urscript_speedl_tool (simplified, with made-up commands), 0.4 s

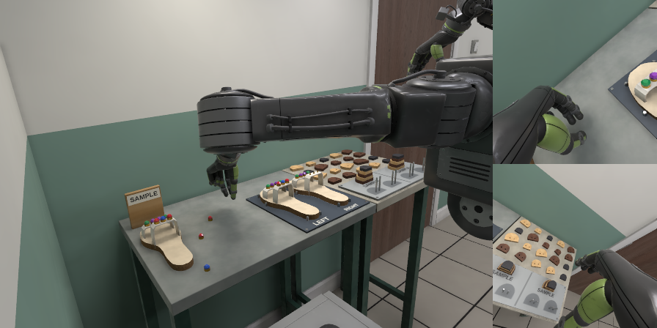R 569 74 1016, 0 100 0, -44 0 90, 96, tips 15 -12 123, 21 106 124, 4 106 125, -13 107 122, -28 104 102. L -73 358 848, 5 100 1, 47 -2 -89, 17, tips 15 -31 125, 24 -63 126, 6 -62 125, -10 -40 66, -21 -39 60. Camera 424, -2 30 95, 100 7 0

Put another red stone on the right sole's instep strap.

right: speedl(in_tool([0.001, 0.000, 0.000, 0.00, 0.00, 0.00]), a=5)
right: rq_move(0)
right: set_thumb([0.000, 0.000, 0.000])
right: set_index([0.000, 0.000, 0.000])
right: set_middle([0.000, 0.000, 0.000])
right: set_ring([0.000, 0.000, 0.000])
right: set_little([0.000, 0.000, 0.000])
left: speedl(in_tool([-0.156, -0.019, 0.054, 0.02, -0.01, -0.24]), a=5)
left: rq_move(212)
left: set_thumb([0.000, 0.000, 0.000])
left: set_index([0.000, 0.000, 0.000])
left: set_middle([0.000, 0.000, 0.000])
left: set_ring([0.000, 0.000, 0.000])
left: set_little([0.000, 0.000, 0.000])
